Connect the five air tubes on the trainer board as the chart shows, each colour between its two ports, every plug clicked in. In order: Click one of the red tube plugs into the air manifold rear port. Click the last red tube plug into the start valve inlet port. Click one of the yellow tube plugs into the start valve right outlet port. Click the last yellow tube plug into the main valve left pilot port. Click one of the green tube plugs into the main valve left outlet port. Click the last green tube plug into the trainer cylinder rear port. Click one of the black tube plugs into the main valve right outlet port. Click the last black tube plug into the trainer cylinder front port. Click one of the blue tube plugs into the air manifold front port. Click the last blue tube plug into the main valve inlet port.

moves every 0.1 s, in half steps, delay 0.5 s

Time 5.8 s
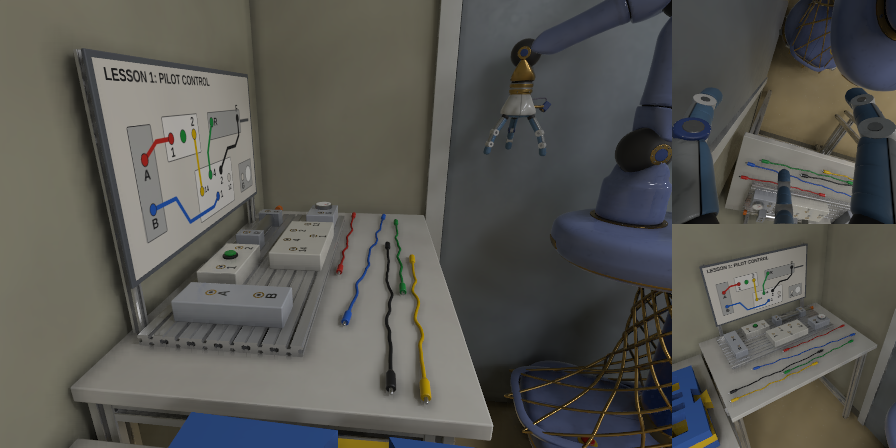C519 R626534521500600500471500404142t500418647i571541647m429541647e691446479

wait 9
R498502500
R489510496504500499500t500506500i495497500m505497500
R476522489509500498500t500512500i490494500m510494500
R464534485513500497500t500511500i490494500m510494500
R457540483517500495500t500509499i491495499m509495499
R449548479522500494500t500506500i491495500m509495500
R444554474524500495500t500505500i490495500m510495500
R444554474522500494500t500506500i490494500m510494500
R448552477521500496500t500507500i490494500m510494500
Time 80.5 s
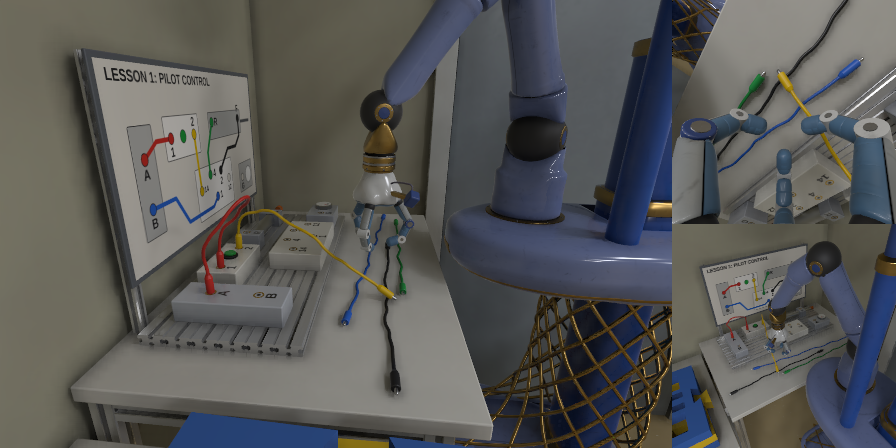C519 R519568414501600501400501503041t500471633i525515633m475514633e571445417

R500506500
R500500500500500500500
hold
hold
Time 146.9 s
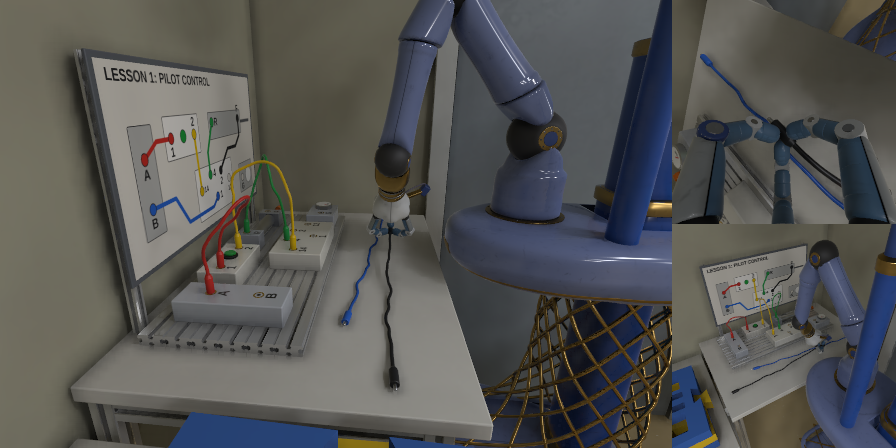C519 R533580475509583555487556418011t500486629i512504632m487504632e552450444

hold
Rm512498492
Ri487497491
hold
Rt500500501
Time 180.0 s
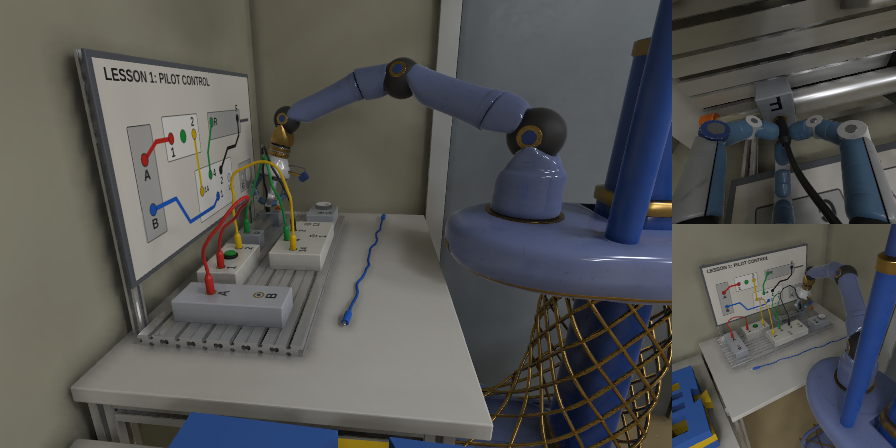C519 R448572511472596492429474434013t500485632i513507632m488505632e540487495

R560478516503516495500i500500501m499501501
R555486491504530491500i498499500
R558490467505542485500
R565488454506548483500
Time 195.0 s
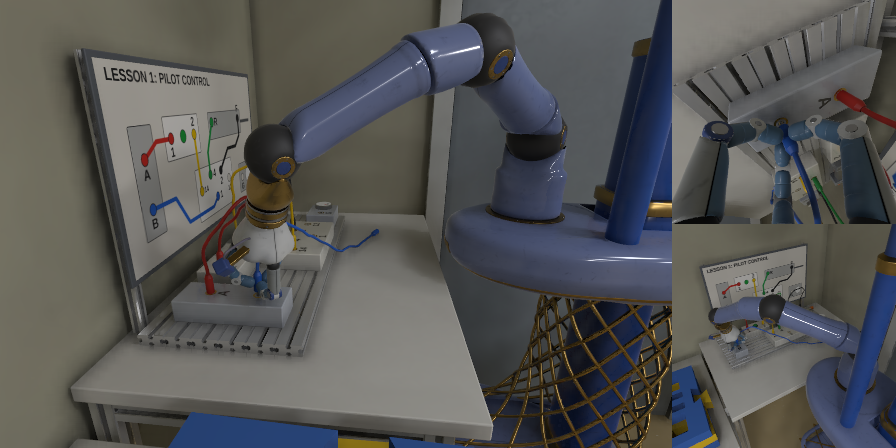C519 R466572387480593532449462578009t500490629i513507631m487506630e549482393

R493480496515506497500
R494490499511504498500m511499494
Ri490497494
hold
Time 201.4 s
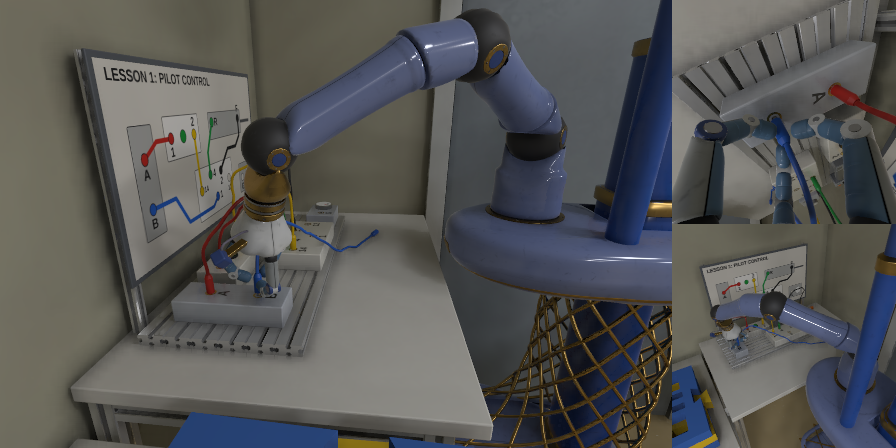C519 R465571389480593530450464579018t500483633i514508633m485508632e548481395

Rt500512493i485492487m514492488
Rt500512493i485491487m515492488
R498500502493500494500t500513492i485492487
R496502501484500489500t500514490i484491486m516491486
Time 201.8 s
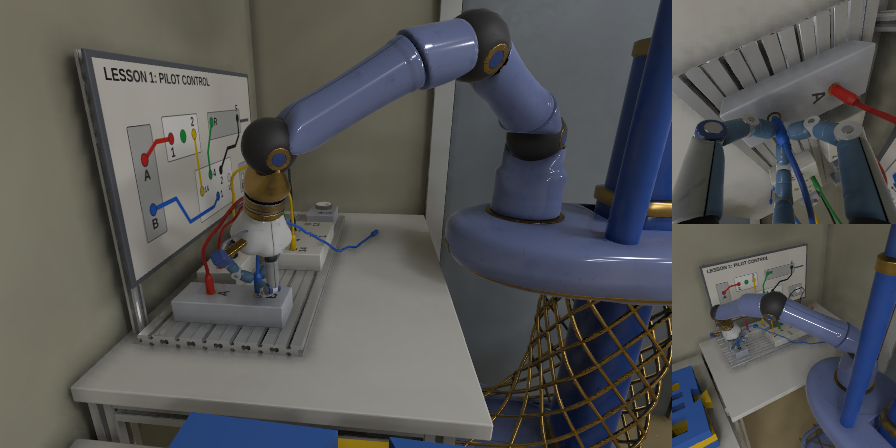C519 R465571389480593530450464579013t500482633i511506634m488506633e548481395

R495506503486500491500t500516489i482491485m518491485
R498512502493500496500i481490484
R498516502t500516489
R497520504
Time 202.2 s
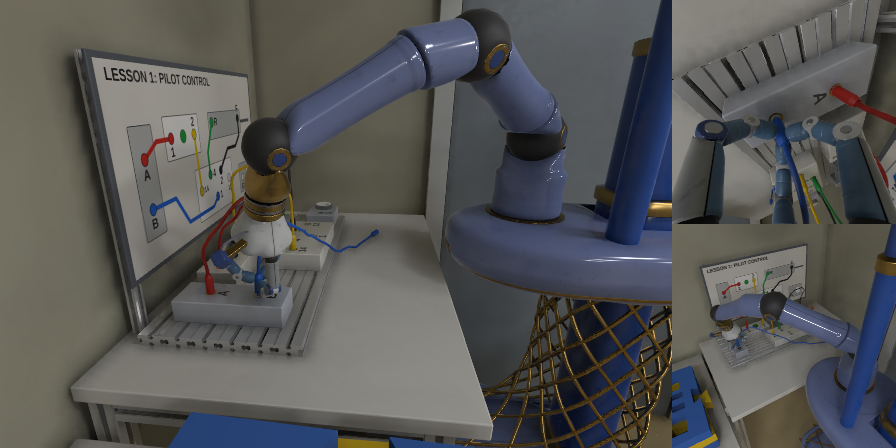C519 R465571389482594528449467579010t500483632i510505631m489505631e547480396

R497520504
R498516502
R497514504
hold
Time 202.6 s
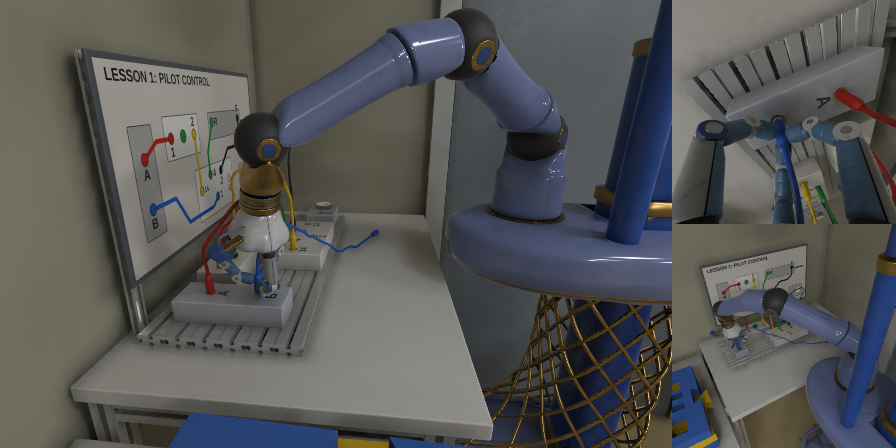C519 R465572388486597521448474581010t500484632i510505631m490505630e545480399

hold
R500504502
R500496500
R500494500
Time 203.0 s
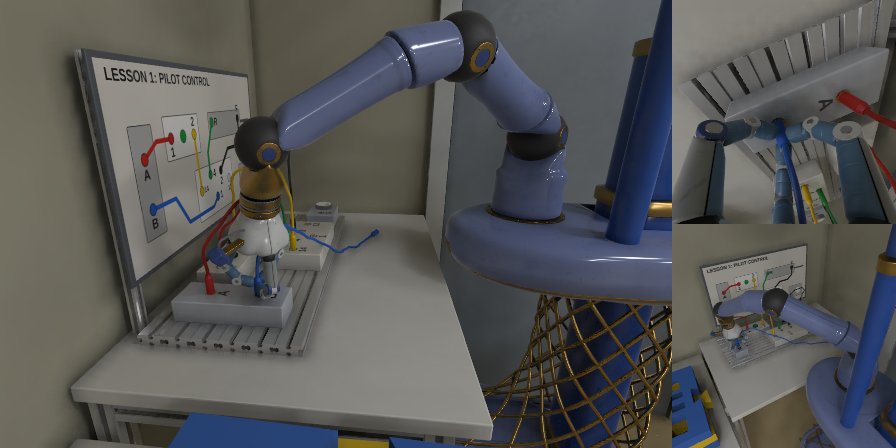C519 R465573388486597521448475581010t500484632i510506631m490505630e544481399

hold
Rt500516487
hold
Rt500513491i486492489m514493491
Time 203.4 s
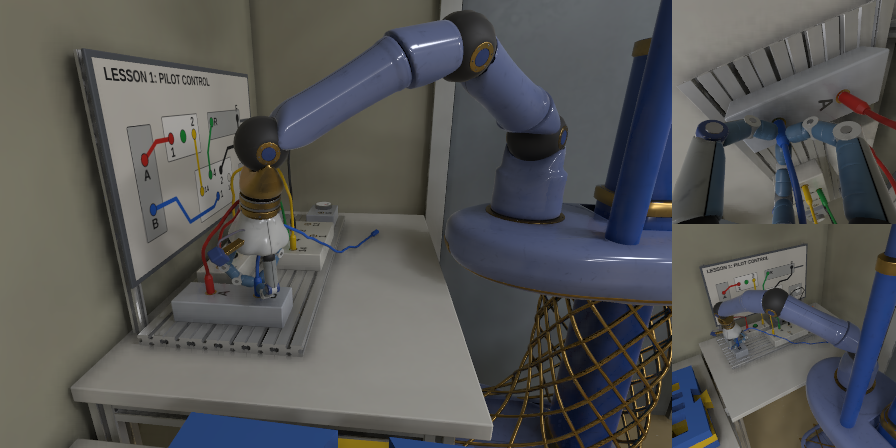C519 R465573388486597521448475581009t500484632i510505631m490505630e544480399

Rt500505497i495497497m505497497
R500498500t500499500i500500501m501500500
R502500500t500499500i501501500m499501500
Rt500498499i501501499m499501499
R502500498t500497500i501501499m498501499
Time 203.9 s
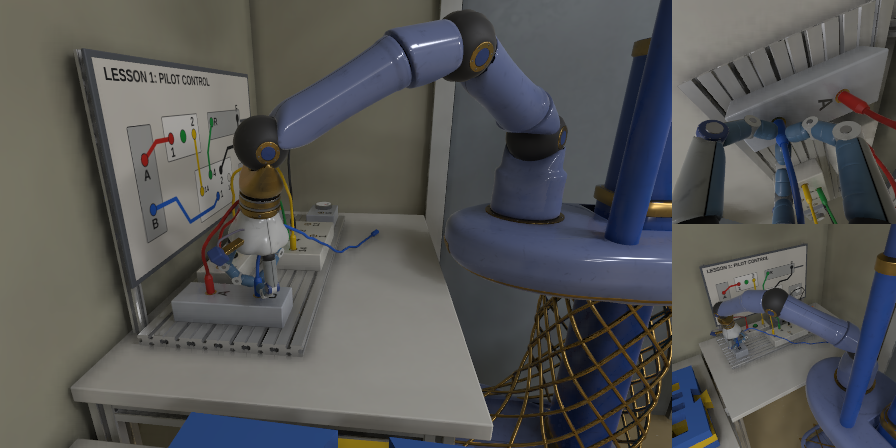C519 R465573388486597521448475581009t500484633i510505631m490505631e545480399

R503500495t500494500i506504500m495504500
R512494482t500490501i512508500m488508501
R523486468t500491500i513508500
R537478457t500495500i508505501
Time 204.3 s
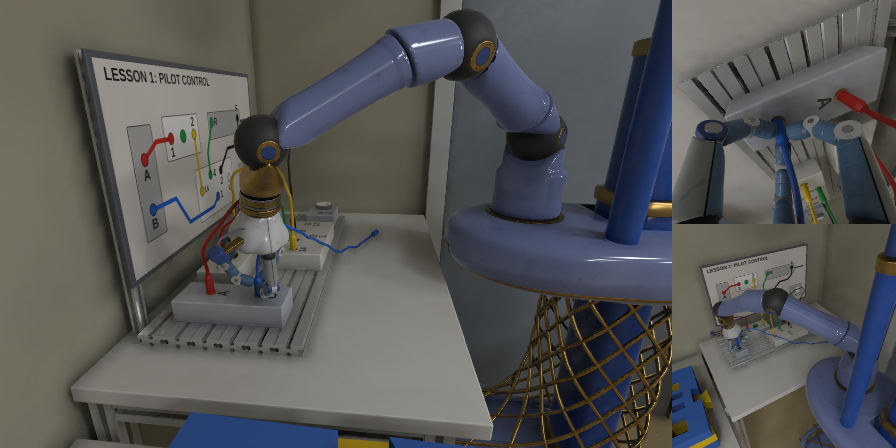C519 R465572389486597521448474581013t500482633i512506632m488506631e545480399

R547474459500498500500
R555476491496488497500
R558480528493478494500
R559486559490466490500
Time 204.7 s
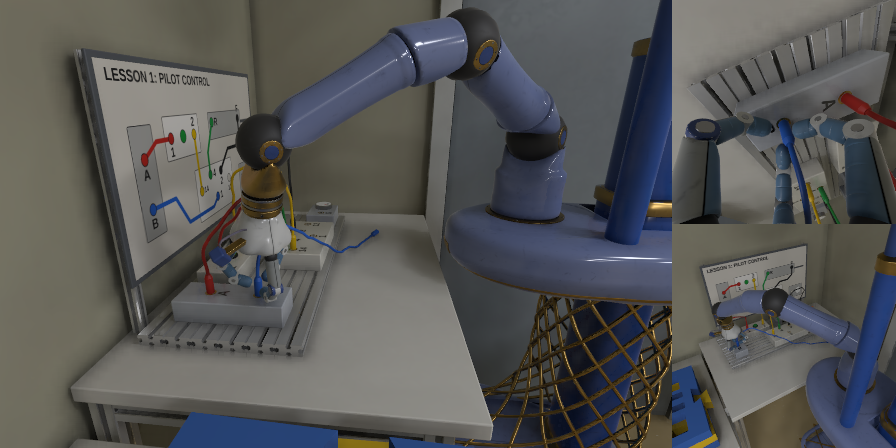C519 R467572386486597521448474581030t500474633i519511632m481511632e546480398

R562490574487458485500
R566490589487454483500
R567490600488450481500
R568494608490448480500
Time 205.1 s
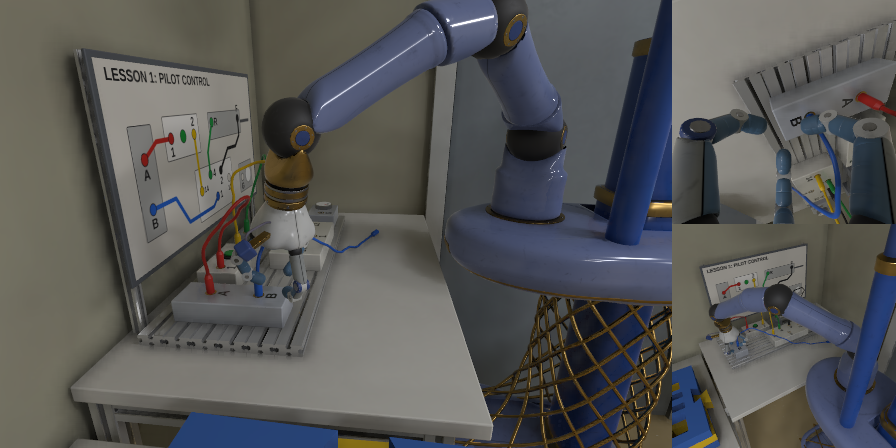C519 R477567381485597519443476578041t500471633i525514633m476514632e553473396

R563496611490448478500
R559498612493450476500
R554500615495450476500
R552502617497450477500
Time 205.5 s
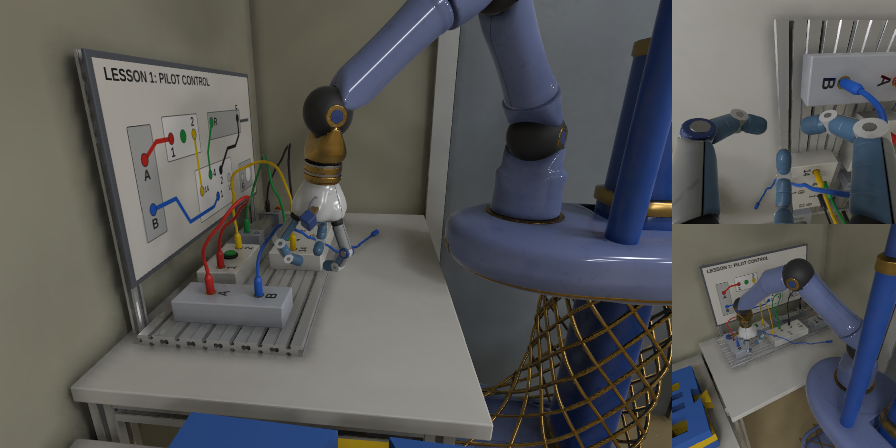C519 R493564400492600505416491554041t500471633i525514633m476514632e559452416

R550504616499448477500
R545506617503448476500
R541508619505448476500
R537510620507448477500
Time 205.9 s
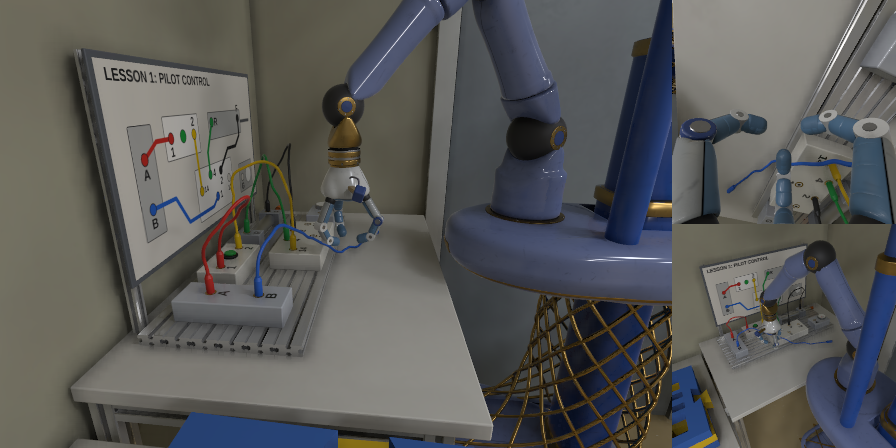C519 R506564424506600498402506519041t500471633i525514633m476514632e561445433

R535514619509446475500e476514518
R531518621513444476500
R525522617515442478500
R520528610516444481500
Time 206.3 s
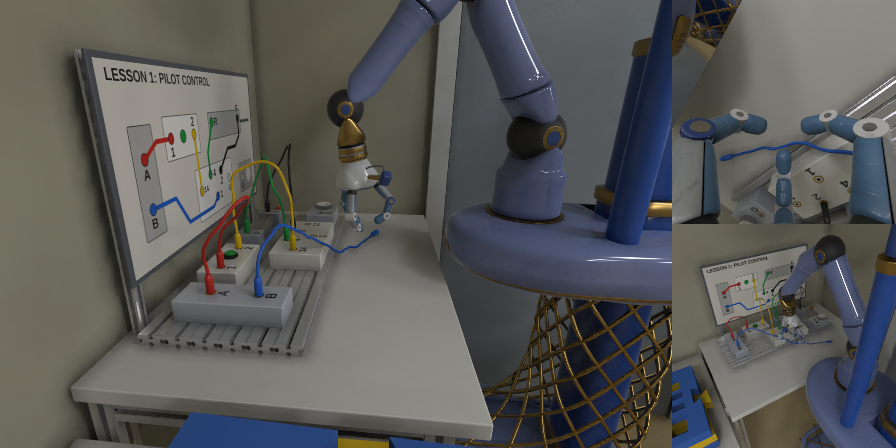C519 R516565448521598504404522481041t500471633i525514633m476514632e559445443

R516532599518446483500
R509534584517450485500
R504538568517456489500
R502542551514468493500
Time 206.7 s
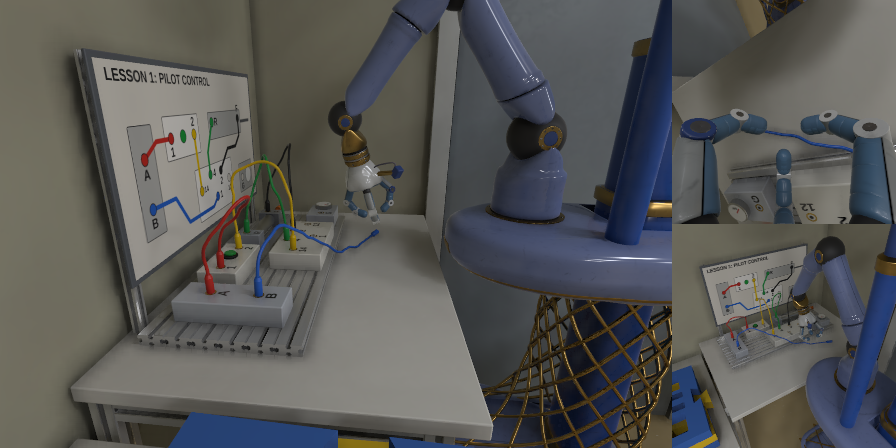C519 R524569474532593521424538447041t500471633i525514633m476514632e554448447

R501546537511478496500
R500544522
R498538510
R499524506
